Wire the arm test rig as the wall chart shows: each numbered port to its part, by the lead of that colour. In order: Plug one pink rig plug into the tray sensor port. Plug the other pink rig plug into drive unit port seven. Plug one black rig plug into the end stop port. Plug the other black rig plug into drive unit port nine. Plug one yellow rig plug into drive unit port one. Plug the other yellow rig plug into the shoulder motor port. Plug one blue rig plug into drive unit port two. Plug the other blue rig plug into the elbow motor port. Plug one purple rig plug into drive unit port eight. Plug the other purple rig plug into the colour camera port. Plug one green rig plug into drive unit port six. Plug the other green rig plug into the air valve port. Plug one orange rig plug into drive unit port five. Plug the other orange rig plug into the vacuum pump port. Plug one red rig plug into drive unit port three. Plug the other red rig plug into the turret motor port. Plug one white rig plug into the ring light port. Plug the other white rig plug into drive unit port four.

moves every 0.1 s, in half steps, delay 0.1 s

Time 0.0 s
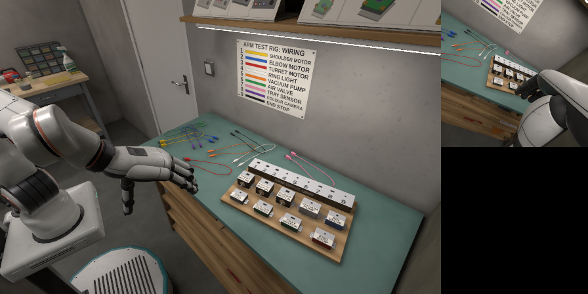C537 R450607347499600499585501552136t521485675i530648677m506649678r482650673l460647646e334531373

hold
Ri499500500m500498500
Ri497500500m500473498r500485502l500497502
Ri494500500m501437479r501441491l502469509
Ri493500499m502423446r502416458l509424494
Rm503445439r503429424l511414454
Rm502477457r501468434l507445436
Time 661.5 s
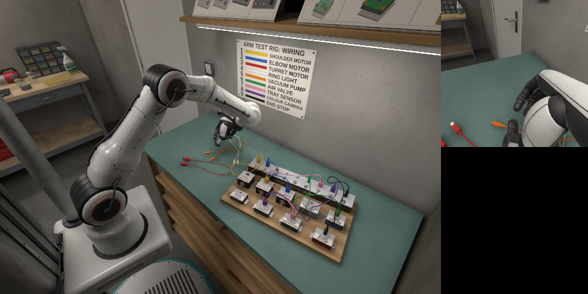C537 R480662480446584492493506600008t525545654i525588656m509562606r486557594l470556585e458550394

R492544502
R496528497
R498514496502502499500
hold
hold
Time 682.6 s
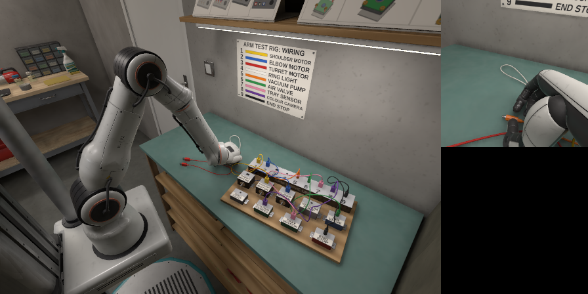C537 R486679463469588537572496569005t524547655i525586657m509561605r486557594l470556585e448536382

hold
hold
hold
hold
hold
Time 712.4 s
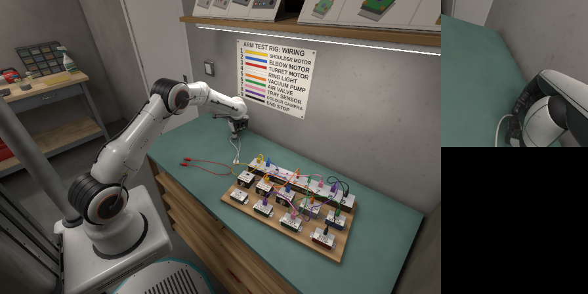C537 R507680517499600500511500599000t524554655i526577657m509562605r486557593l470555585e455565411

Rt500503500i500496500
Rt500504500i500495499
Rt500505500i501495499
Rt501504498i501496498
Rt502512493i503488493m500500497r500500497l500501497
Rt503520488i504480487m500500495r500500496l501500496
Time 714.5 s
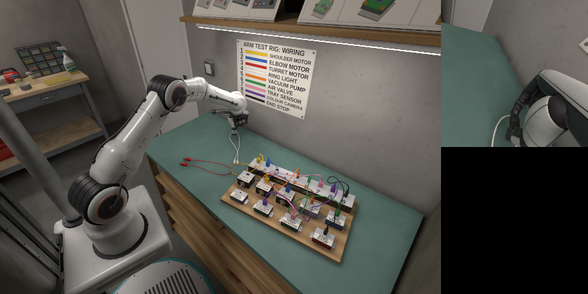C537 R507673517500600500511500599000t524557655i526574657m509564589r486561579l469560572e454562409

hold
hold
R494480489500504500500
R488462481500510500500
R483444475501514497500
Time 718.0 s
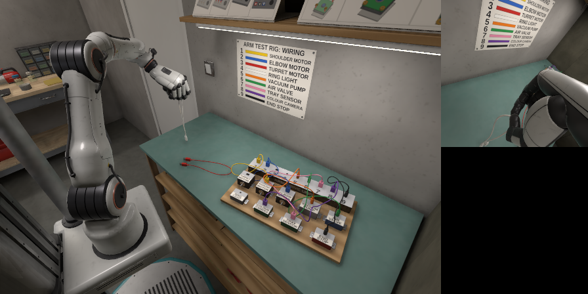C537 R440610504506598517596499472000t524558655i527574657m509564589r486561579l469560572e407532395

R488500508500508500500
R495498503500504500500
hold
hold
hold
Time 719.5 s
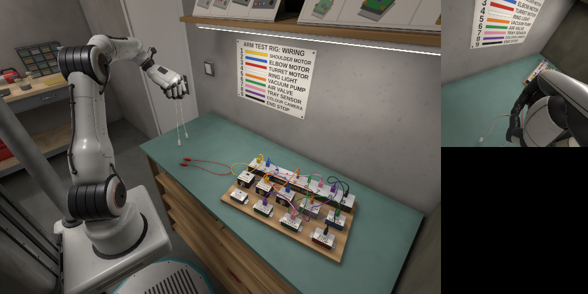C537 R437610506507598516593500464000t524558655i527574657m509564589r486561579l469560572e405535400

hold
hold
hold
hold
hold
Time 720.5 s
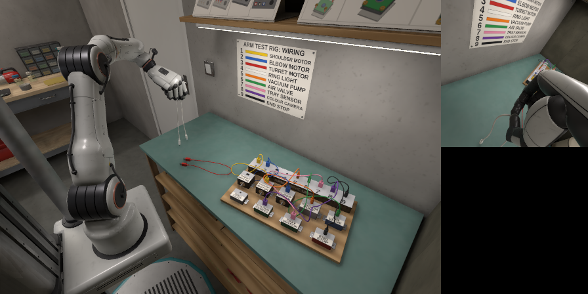C537 R438612505507598516593500464000t524558655i527574657m509564589r486561579l469560572e406535399

R552536478
R552540475
R552542475
R552542475
R551544476
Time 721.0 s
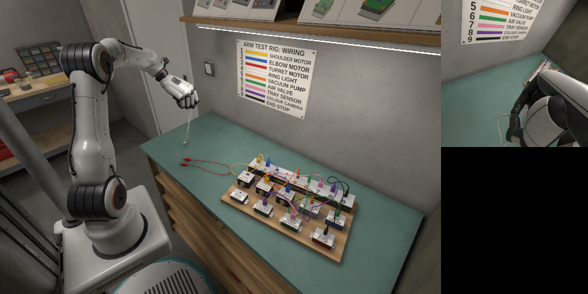C537 R452622500506598516593500464000t524558655i527574657m509564589r486561579l469560572e411533397

R551546476
R548548475
R549548477
R549548477
R549548477
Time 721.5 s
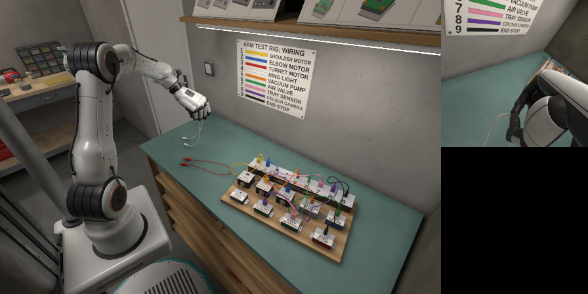C537 R466636494506599516593500464000t524558655i527574657m509564589r486561579l469560572e415533397

R549548477
R549548477
R548550475
R547548478
R547550478
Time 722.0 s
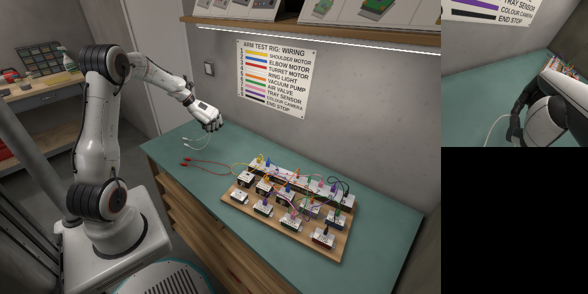C537 R479650489506599516593501464000t524558655i527574657m509564589r486561579l469560572e421535399

R547550478
R546550476
R544550477
R545550479
R544550480
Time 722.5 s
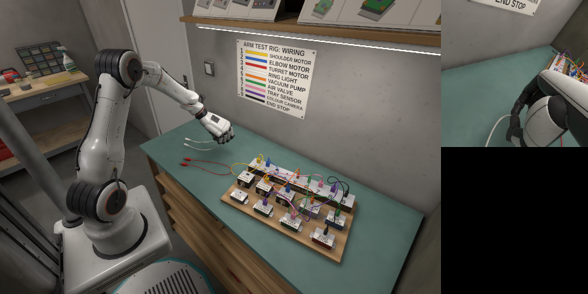C537 R492665483505599516593501464000t524558655i527574657m509564589r486561579l469560572e428540402

R537546481
R532542483
R525532487
R516518492
R508506494
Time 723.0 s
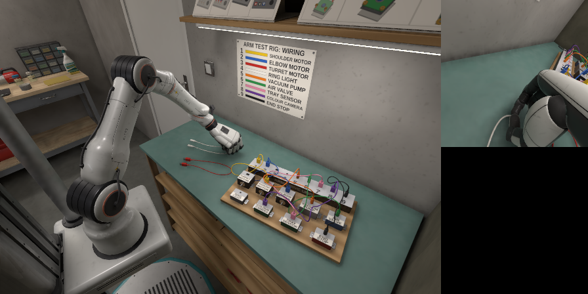C537 R502678479505599516593501464000t524558655i527574657m509564589r486561579l469560572e434545406

R502500495
hold
R499498498
hold
Rt503514491i503488490m500500503r500499502l501499502
Rt501498498i500503496m500497509r500499506l502497508
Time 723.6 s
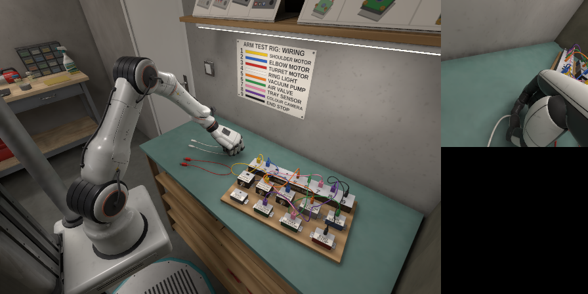C537 R503679479506599516593500464000t524558655i527574657m509564589r486561579l469560572e435546407

Rt501488499i498514499m500498511r500495510l501498508
Rt501485501i498516501r500497511l501498509
Rt500487501i498513502l500499506
Rt500495501i500504501m500500503r500500503
Rm500500503r500500502
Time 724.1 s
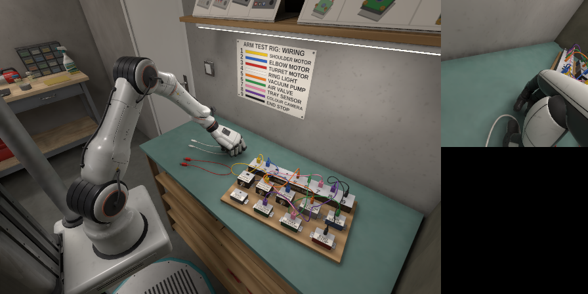C537 R503679479506599516593500464010t525544655i525590657m509562600r486557592l470556583e435546407

Rt500501500i500499500m500500503
Rm499500504
hold
hold
hold
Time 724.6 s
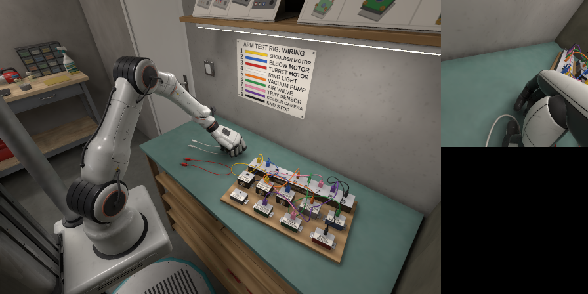C537 R503679479506599516593500464011t524544655i525590657m508561605r486557594l469556584e435546407

hold
R499494498
R499482498
R499468498
R498454496
R500444496
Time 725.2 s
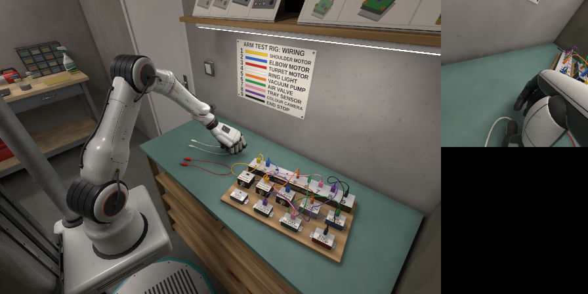C537 R503674479506598516593500464011t524544655i525590657m508561606r486557594l470556584e434544405

R499444498
R499454498
R499466498
R501474497
hold
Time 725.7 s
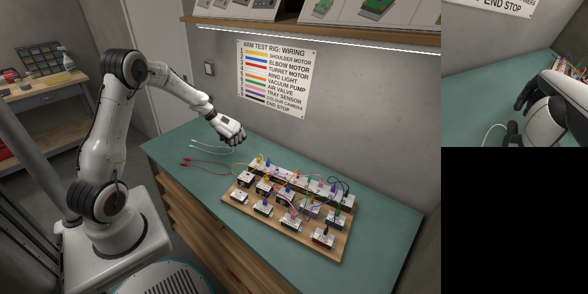C537 R503662479506599516593500464011t524544655i525590657m508561606r486557594l470556584e432539400

R499494498
hold
hold
R495498496498496505500t500502500i500498500
R488498495493490513500t500503499i500497499m500500499r500501499
R484498495492484520500t500501500i500498500m500501500r500501500
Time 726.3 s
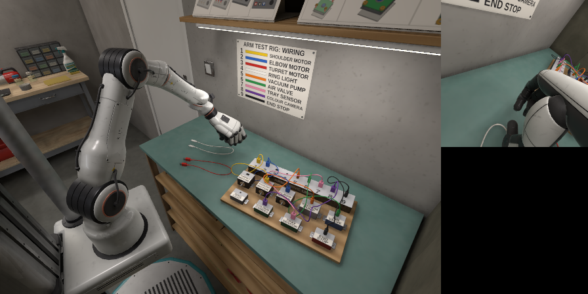C537 R502661479504599515594501465010t525544655i525590657m508561606r486557594l470556584e432538399

R480498492491480527500t500503499i500496498m500501499r500500499l501500499
R475498491492474531500t500500501i500499500m500501501r500500501l501500500
R470498491492466536500m500500501
R468498490498460539500
R465500489502458539500t500499500
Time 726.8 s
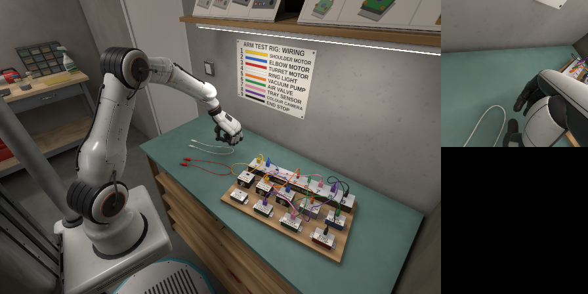C537 R495662477477597504596523485007t525546655i525588657m509562605r486557594l470556584e434537396

R465500489506456537500
R462500488512456536500
R463500485518454534500
R463500485522454529500
R461500486527456526500
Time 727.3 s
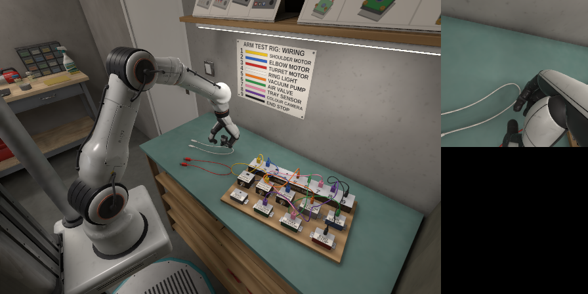C537 R483662473447585492581553526008t524545655i525588657m509561605r486557594l470556584e440537392

R459502485530456523500
R458500484536458517500
R455500483539460514500
R454498481543464509500
R454498481545466504500
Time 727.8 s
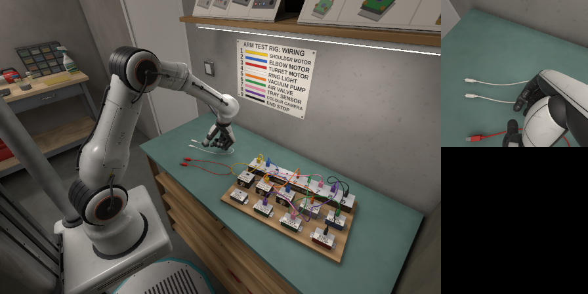C537 R471662470437577489550551570008t524545655i525588657m509561605r486557594l470556584e443536388

R454498481544470498500
R451498480543472491500
R454502481539478489500
R459506483536484486500
R469520484526488489500
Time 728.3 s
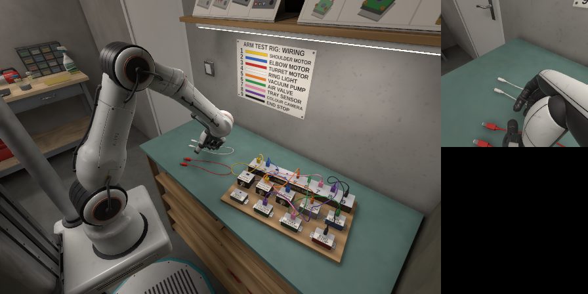C537 R459662466443582502527517595008t524545655i525588657m509561605r486557594l470556584e441532381

R480536488514494493500
R489540492508498498500
R494530497
R498516496500500500500
hold
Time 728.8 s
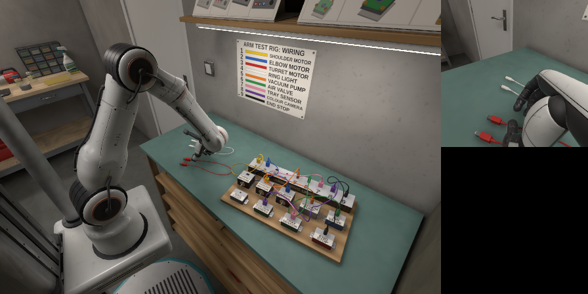C537 R455671465448585510521502598008t524545655i525588657m509561605r486557594l470556584e443534383

hold
R488508499500502500500t500502500i500498500
R478520500501504502500t500503499i500498499m500500499r500500499
R472526499501504502500t500501500i500498500m500501500r499500500
R475526499502504499500i500499500r499500500
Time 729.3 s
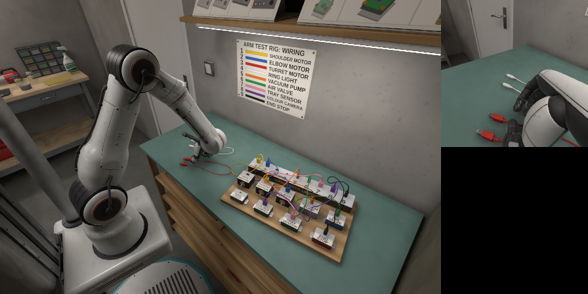C537 R452674465448585510523502597006t525547655i525587657m509561605r486557594l470556584e444535385

R479520499502504499500m500500501r500500501
R481514499500504500500
R482510500
R482508500
R485506501
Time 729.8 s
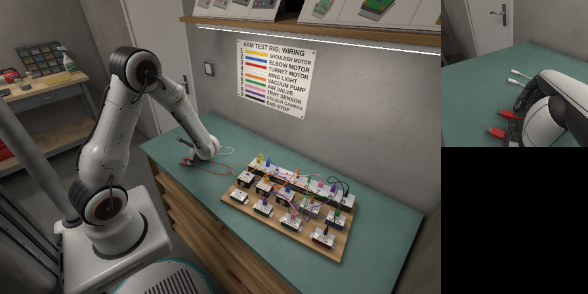C537 R446679466448584512526502597006t524547655i525587657m509561605r486557594l470556584e443536388

R489504501r500500499
hold
R496502497
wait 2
R496500497t500504500i501496500
R496498497
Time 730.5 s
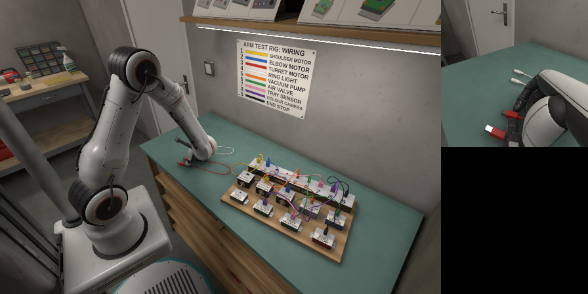C537 R444680466448585512526502597005t525547654i525586656m509561605r486557594l470556584e443536389

Ri500495500
R499496498t500503500i500495500
Rt500503500i499500500
Rt500506497i501493496m500500498r500500498l500500499
R501492497t502515493i503485492m500500496r500500496l500500496
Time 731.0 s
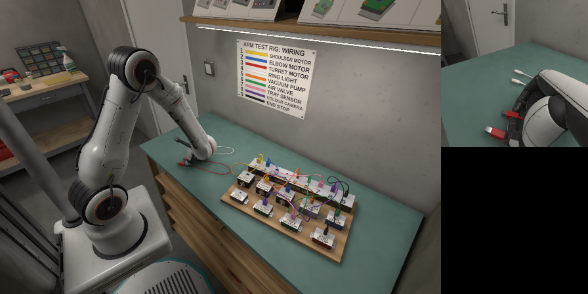C537 R444680466448585512526502597000t525551655i526581657m509561605r486557594l470556584e442536388

R501484497t503520489i505479488m500500495r500500496
R499478498i504480489m500500495r500500496l501501496
R499474498m500500495r500500496l501501496
R499470498m500500496r500501496
R498470496i504480488m500500496r500501496l500501497
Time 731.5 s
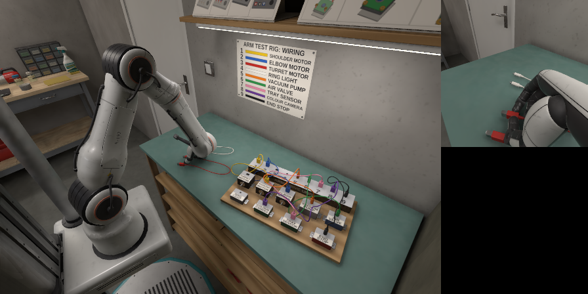C537 R444676466448585512526502597000t525552654i526580656m509562598r486557588l470557579e440534386

R499480498m500500496r500501496l500501497
Rm500500496r500501496l500501497
Rm500500496r499501496l500501497
hold
R503496496m500502498r499502498l500501498
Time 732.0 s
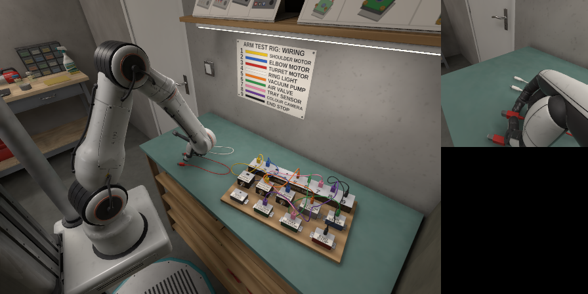C537 R444672466448585512526502597000t525552654i526580657m509562592r486558582l469558574e438532384

R512488489499500494500
R524476481496502488500
R536464470492504484500m500501499r500502499
R546456463490504480500
R558446456489504474500
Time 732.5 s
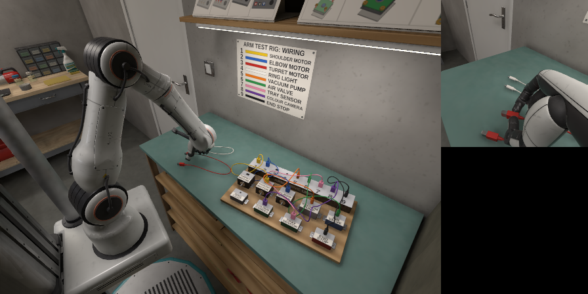C537 R450668463455589511528503596000t525552654i526580657m509564590r486560580l469559572e434528378

R566440450486506469500
R574432443482506466500
R576432442482506466500
R581432442482506465500
R582432441481506463500
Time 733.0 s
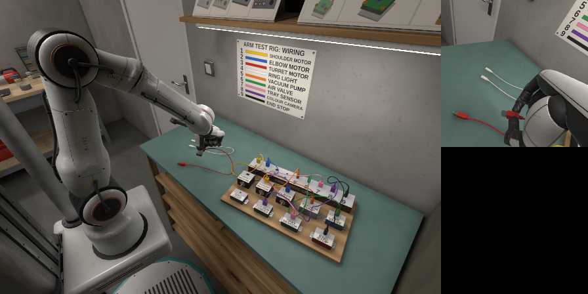C537 R470652449481598502535505594000t525552654i526580657m509564589r486561579l469559572e419520360

R583432443481506463500
R581432442482506465500
R581434442481508463500
R582434441481508463500
R583434443481506463500
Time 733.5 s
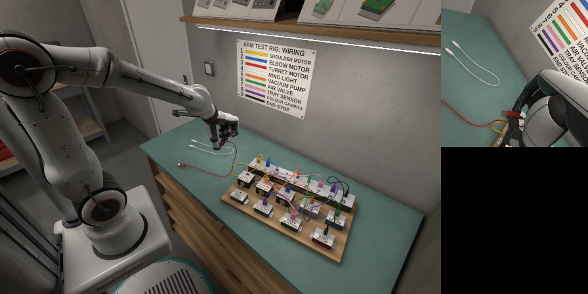C537 R494633433514598487543505590000t525552654i526580657m509564589r486561579l469559572e407519348

R583438443481506463500
R572464460483506468500
R560490480486506473500
R554504490487506475500
R550506492488504477500
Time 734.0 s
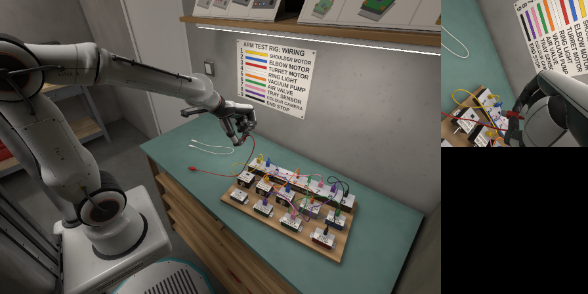C537 R515621421540588473550504587000t525552654i526580657m509564589r486561579l469559572e405519346

R544516498492504480500
R541524506493502481500
R540530511493502481500
R538532512493502481500
R540534511493502481500
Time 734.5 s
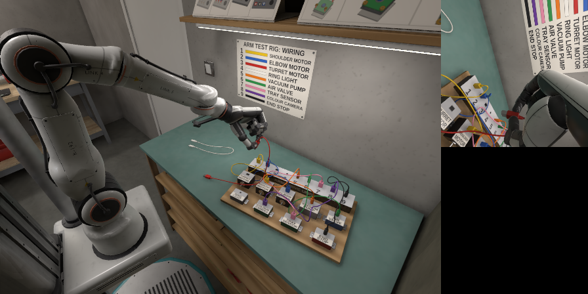C537 R528626421553578465554502584000t525552654i526580657m509564589r486561579l469559572e414519354

R545538513492502480500
R551546516491504478500
R555552519490504476500
R554560517492502475500
R548566514493502479500
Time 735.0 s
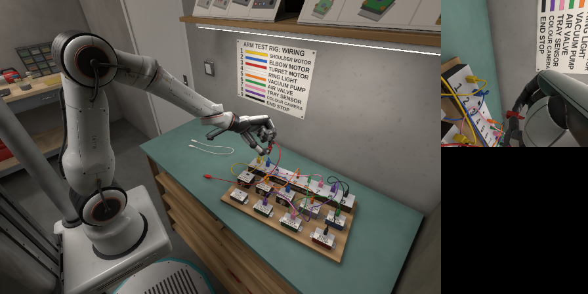C537 R542637425563564457557499582000t525552654i526580657m509564589r486561579l469559572e429524369

R529564508494500485500
R512556505
R501542502500498496500
R499528498
R498514496
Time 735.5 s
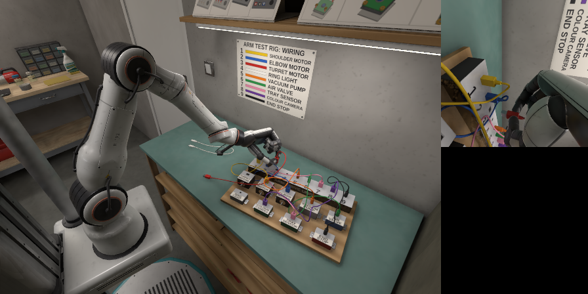C537 R550652427569555453558496581000t525552654i526580657m509564589r486561579l469559572e442533382

R499504498
hold
hold
hold
hold
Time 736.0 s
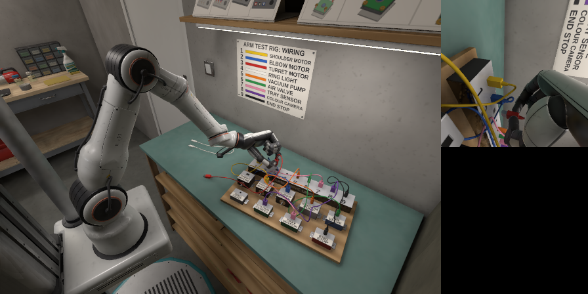C537 R550654427570555454557496582000t525552654i526580657m509564589r486561579l469559572e444534383

hold
R498502496
R496506497
R494508497500498500500
R495506498498498501500
R496506497
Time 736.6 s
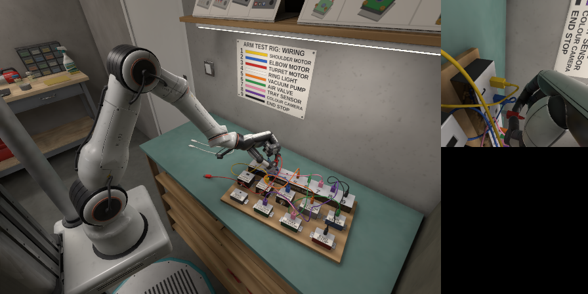C537 R549656427570555454557496582000t525552654i526580657m509564589r486561579l469559572e444535384

R499506498
R498504496
R498504496
R499506498
R499506498
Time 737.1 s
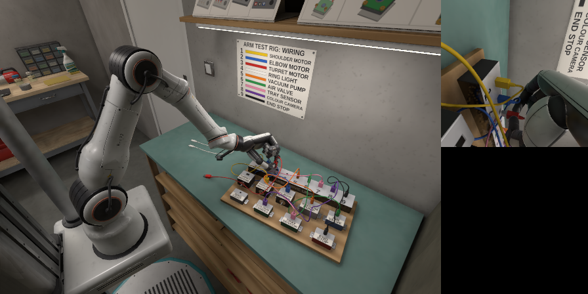C537 R549658427570555454557497582000t525552654i526580657m509564589r486561579l469559572e445535385

R504502498
R506500499
R509498500
R509498500
R508498498
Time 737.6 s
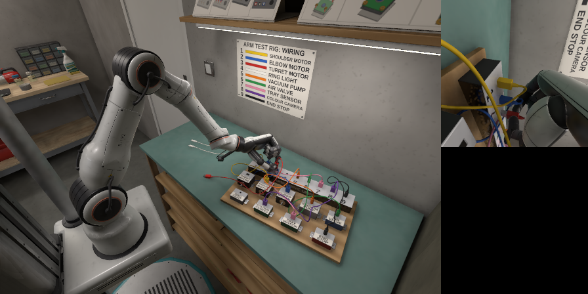C537 R550659427570555454557497582000t525552654i526580657m509564589r486561579l469559572e446536385

R508498498
R508496498
R509496500
R509498500
R509498500
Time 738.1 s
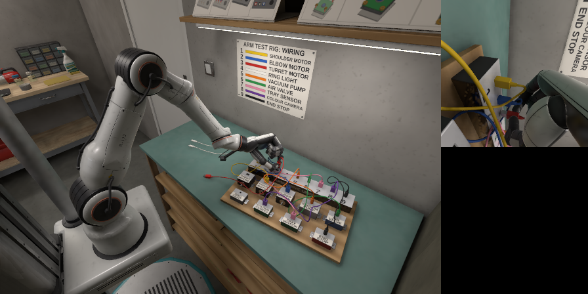C537 R553659428570555454557497582000t525552654i526580657m509564589r486561579l469559572e447537386

R508498498
R508498498
R501500497
R494498497
R490498498
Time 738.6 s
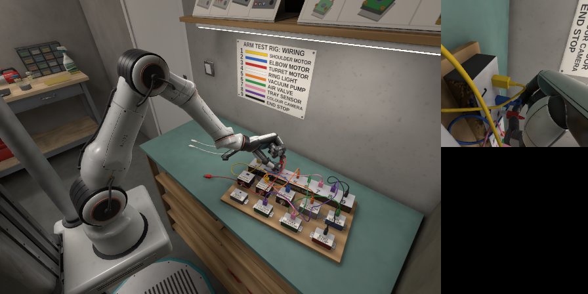C537 R555659428570555454557497582000t525552654i526580657m509564589r486561579l469559572e448538386

R490498498
R491498496
R491498496
R491498496
R493496495
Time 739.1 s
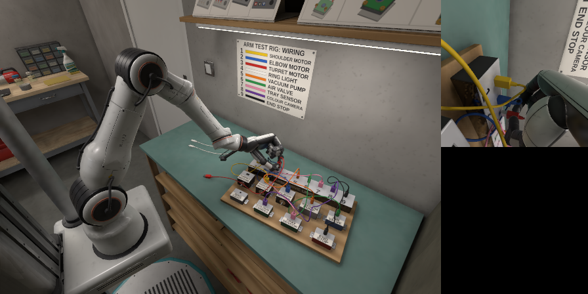C537 R553659427570555454557497582000t525552654i526580657m509564589r486561579l469559572e447537385

R495496496
hold
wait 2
R497500499
R497500499502500499500
R497502499
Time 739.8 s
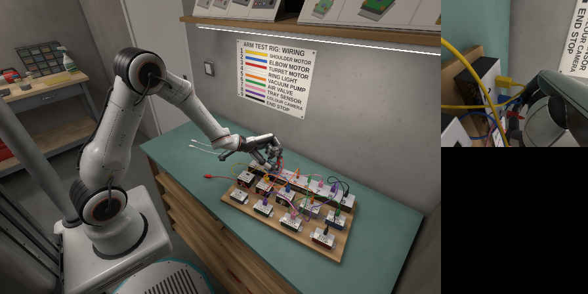C537 R552659427570555454557497582000t525552654i526580657m509564589r486561579l469559572e447537385

R499502498
R499504498
R499504498
hold
R499502498
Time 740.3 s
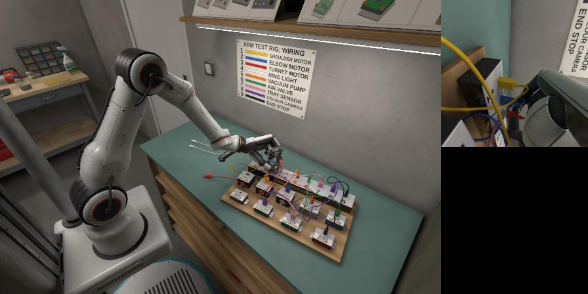C537 R552660427570555454557496582000t525552654i526580657m509564589r486561579l469559572e447537386

R499504498
R499506498
R498506496
hold
R496504497
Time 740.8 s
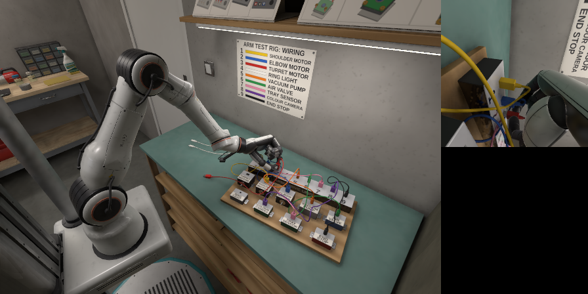C537 R552661427570555454557496582000t524552654i526580657m509564589r486561579l469559572e448538386

R499498498
hold
hold
hold
hold
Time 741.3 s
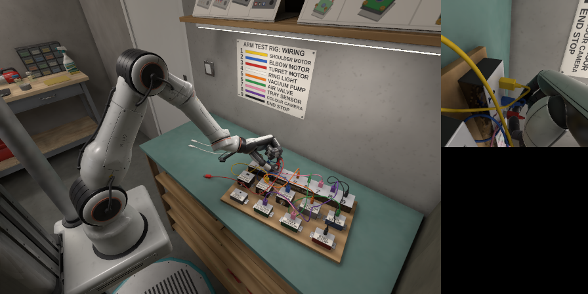C537 R552661428570555454557496582000t524552654i526580657m509564589r486561579l469559572e448538386

hold
R496500497
R495500496
hold
R497504495
R497506495
R495508496
